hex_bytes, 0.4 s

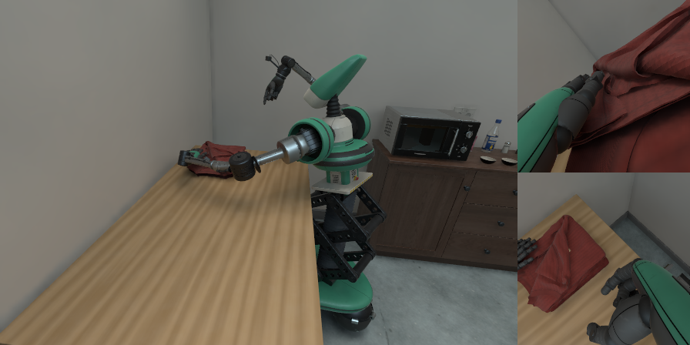R 57 268 1507, -26 73 -63, -33 54 77, 27, tips 15 18 124, 15 76 125, 6 43 74, -10 40 66, -21 39 59. L -304 616 1383, 3 87 48, -2 48 -87, 29, tips 55 -104 74, 27 -143 97, 4 -153 102, -18 -145 97, -40 -123 85. Base. Camera 1434, 2 42 91, 100 -4 0

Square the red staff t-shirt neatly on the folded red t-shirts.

800800800800800800B7A8008008008008008008008008008008008008008008007FC83986A800800800B1C800800800800800800800800800800800800800800800800800800
